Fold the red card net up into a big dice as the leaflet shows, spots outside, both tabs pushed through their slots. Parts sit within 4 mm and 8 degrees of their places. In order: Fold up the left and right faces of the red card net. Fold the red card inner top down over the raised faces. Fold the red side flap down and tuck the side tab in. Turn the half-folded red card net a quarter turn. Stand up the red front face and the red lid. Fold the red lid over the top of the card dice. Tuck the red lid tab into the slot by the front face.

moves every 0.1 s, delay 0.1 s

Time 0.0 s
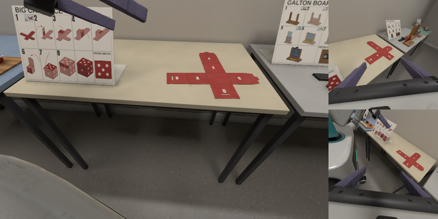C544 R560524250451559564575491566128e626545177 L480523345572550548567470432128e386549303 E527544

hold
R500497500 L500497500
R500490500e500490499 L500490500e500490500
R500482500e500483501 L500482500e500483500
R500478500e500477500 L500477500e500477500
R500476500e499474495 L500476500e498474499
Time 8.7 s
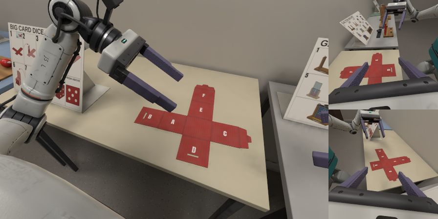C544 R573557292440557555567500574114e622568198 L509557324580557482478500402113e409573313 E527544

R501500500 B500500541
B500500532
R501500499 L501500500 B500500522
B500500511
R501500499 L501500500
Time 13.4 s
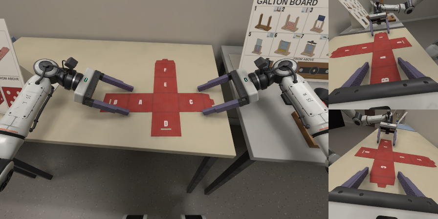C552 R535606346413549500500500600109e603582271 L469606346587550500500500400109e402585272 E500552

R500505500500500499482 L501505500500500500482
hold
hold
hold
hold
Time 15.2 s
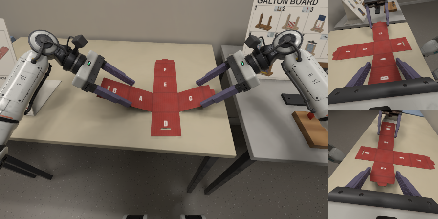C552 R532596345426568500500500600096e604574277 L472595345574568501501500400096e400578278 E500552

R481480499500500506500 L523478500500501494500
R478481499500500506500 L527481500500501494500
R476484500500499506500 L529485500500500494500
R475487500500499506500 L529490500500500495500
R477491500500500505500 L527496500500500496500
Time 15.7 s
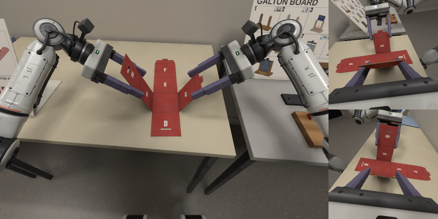C552 R522586345421561500500500600096e600574280 L485585345580561501501500400096e405577282 E500552

R480494499500500503516 L523500500500500496500e514507503
R488497500 L514503500
hold
hold
hold
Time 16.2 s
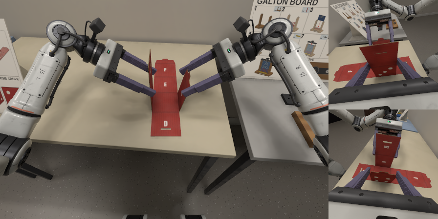C552 R515583345419558500500500600108e597575282 L493584345582557501500501400096e410579284 E500552

R500500500
R498497500
R490483500
R481468500
R474466500
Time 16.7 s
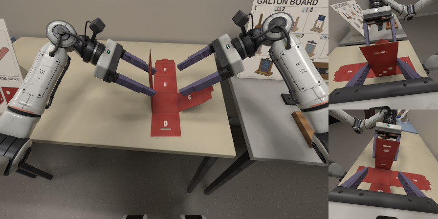C552 R512578345418558500500500600112e596574283 L493584345582557501501501400096e410579283 E500552

R470471500
R467477501
R465483501500500501497
R465487500
R467489500e477495510
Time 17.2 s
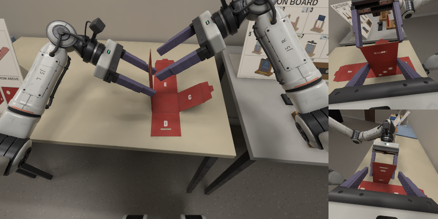C552 R494565345418557500500500600112e586567292 L493584345582557501501501400096e410579283 E500552

R480493500
hold
R500500501
hold
hold
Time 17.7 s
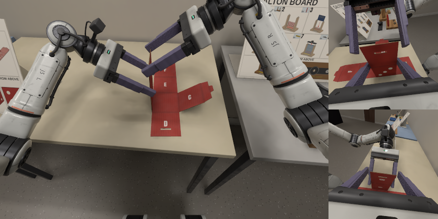C552 R487562345418557500500500600109e580565295 L493584345582557501501501400096e410579283 E500552

hold
R502500500500500500495
R504500500500500500482
hold
hold
hold
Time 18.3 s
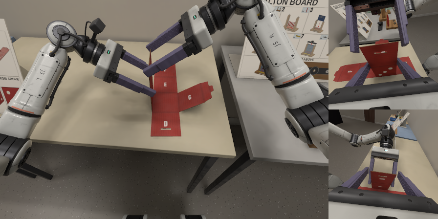C552 R488562345418557500500500600101e581565295 L493584345582557501501501400096e410579283 E500552

R501501500
R507501500
R515502500
R520505500
R522508500
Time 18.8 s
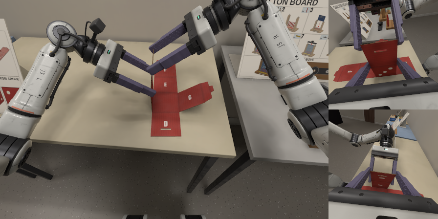C552 R491562345418557500500500600095e583566294 L493584345582557501500501400096e410579283 E500552

R524512500
R525516500
R523520500
R520522500
R517525500
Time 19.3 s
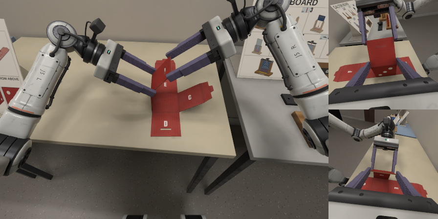C552 R504569345418557501500500600095e591570288 L493584345582557501500501400096e410579283 E500552

R513527500
R509527500499500499507
R505525500
R502521500
R501514500 L500504500500500501510
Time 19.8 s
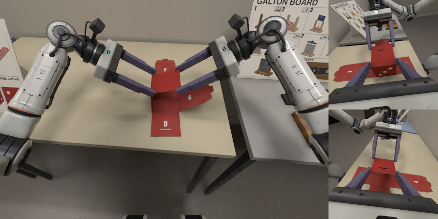C552 R511583345418557501500499600095e595575282 L493584345582557500500500400096e410579283 E500552

R500507499 L500504500500500501508
hold
hold
hold
L500500500
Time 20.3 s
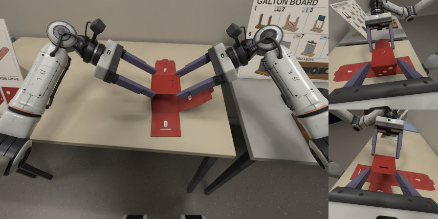C552 R511586345418557500500500600094e595577281 L493585345582557500500500400104e410579283 E500552

L501499500
L505501500
L510503500
L513503500
L513503500499501500500
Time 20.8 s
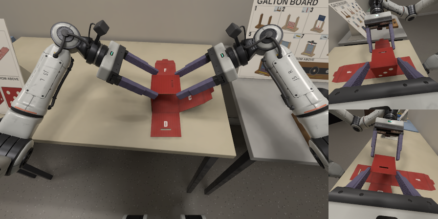C552 R511586345418557500500500600094e595577281 L495585345582557500500501400104e411580284 E500552

L507502500
L502501500
hold
L500500500501500500482
hold
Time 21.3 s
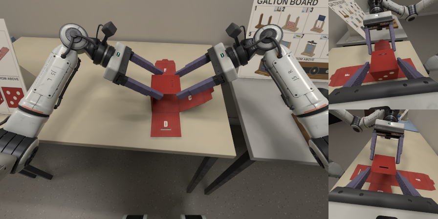C552 R511586345418557500500500600094e595577281 L499586345582557499499500400104e414580285 E500552

hold
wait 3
R500500500500500500521
L500500500500499500490
hold
hold
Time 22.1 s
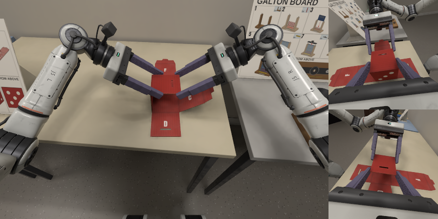C552 R511586345418557500500500600094e595577281 L499586345582557500499500400094e413580284 E500552

hold
hold
R511501500 L500502500
R531503500e512501491 L500504500
R544504500 L500505500
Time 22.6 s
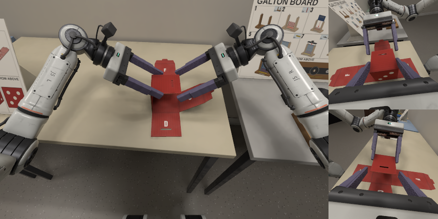C552 R513587345418557500500500600115e596576281 L499586345582557500500501400094e413580284 E500552

R547505500
R547505501
R547505501500500501500
R536503501490506501480
R517502500473518500500
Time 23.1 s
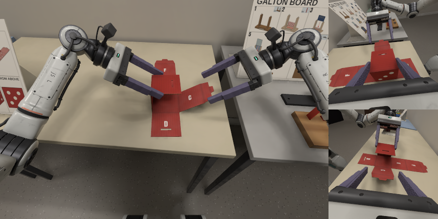C552 R539589345417556501501500600115e606575274 L499586345582557500500501400094e413580284 E500552

R503500501462526499460
R499500501458528499500
R499501501458529500465
R500501500458529500500e502500499
R500500500458529500481
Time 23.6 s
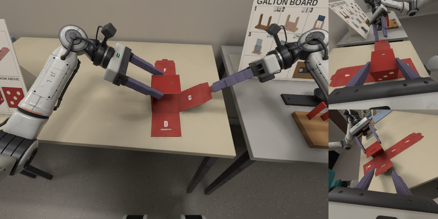C552 R543589345417556500541560568055e609572273 L499586345582557500500501400094e413580284 E500552

R500500501458529500500
R500500500468522500500
R500500500485510500500
hold
hold
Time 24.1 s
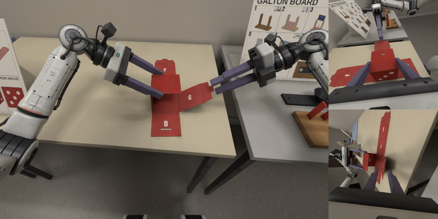C552 R543589345417556500556583500036e611571273 L499586345582557500500501400094e413580284 E500552

hold
R497505501500500500480
R494509501500500500464
hold
R498502500
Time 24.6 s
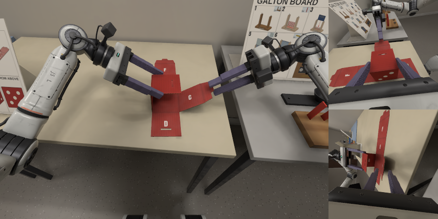C552 R542591345417556500556583500028e610572273 L499586345582557500500501400094e413580284 E500552

hold
hold
hold
R500501501500500498500
R502504501500500491500
R504507501500500484500
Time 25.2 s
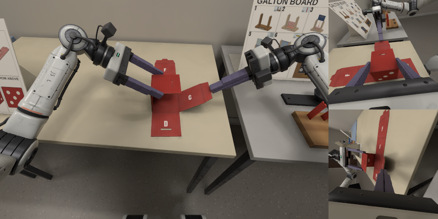C552 R542591345418557500557582500001e610572273 L499586345582557500500501400094e413580284 E500552

R504509500500500482500
R504509500500500481500
R504509500500500481500
R503509501500499481500
R503510501500499481500
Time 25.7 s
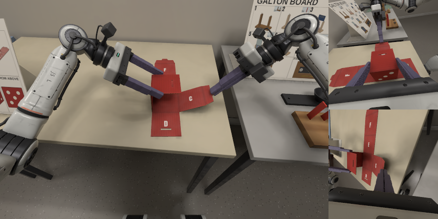C552 R544596345442581500581558500001e609565278 L499586345582557500500501400094e413580284 E500552

R503510500500500481500
R502510500500500481500
R502510500500500481500
R501510500500500482500
R501509500500500482540e485486515
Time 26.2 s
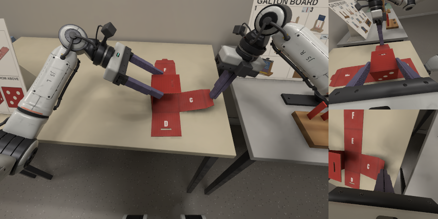C552 R545601345476597501597524500001e603559287 L499586345582557500500501400094e413580284 E500552

R500506500499500482540e485478516
R500502500499500483540e483477516
R500500500500500490540
R500500500500500497540
R500501501499500500522
